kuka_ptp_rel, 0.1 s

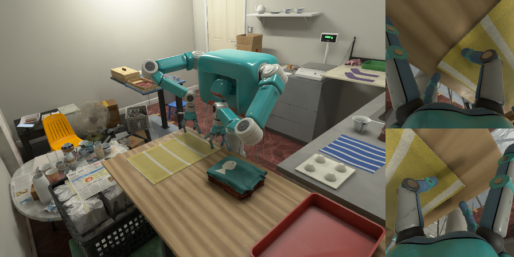R joints 87 36 -124 142 41 -64 -44, 221 -178 32, 13 0 -99, -99 -1 -13, 57, tips 0 -35 123, 95 0 110, 0 35 123, -96 0 109. L joints 56 26 -88 130 -135 97 114, 231 81 31, 16 1 -99, 99 0 16, 56, tips 0 35 123, 96 0 108, 0 -35 123, -96 0 108. Torso joints 564. Base. Camera 1027 943 760, -53 -71 -46, -78 62 -7

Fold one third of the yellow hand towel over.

R: PTP_REL {A1 0.43, A2 0.26, A3 0.08, A4 -0.07, A5 1.14, A6 0.98, A7 -0.74}
R: GRIP(56.3)
L: PTP_REL {A1 -0.10, A2 0.04, A3 0.41, A4 -0.03, A5 0.93, A6 -0.14, A7 -0.21}
L: GRIP(56.0)
